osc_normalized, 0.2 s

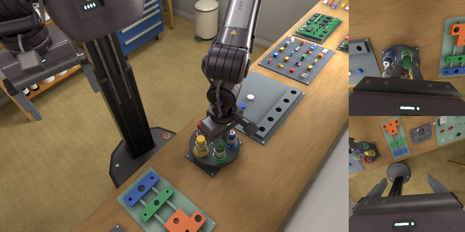R 394 -206 1258, 0 0 -100, 0 -100 0, 110. L 522 99 980, 0 0 -100, 3 -100 0, 25. Base. Camera 813 -184 1581, -58 29 -76, 55 83 -10

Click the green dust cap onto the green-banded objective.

[0.000, 0.000, 0.000, 0.000, 0.000, 0.000, -1.00, -0.005, -0.006, -0.029, 0.000, 0.000, 0.000, 1.00, 0.000, 0.000, 0.000]
